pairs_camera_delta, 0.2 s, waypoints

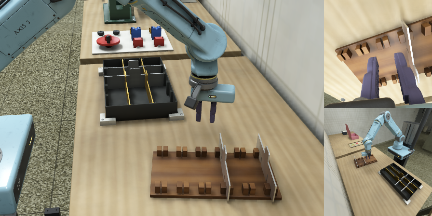R 99 21 1021, -1 87 49, 99 8 -13, 22. Base. Camera 635, 1 -87 -49

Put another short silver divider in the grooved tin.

position x=+22 y=+26 z=-37 rotation rx=+0.0 ry=-0.5 rz=-0.4 grip=-1 | base forward=+0 left=-1 turn_left=+0.0
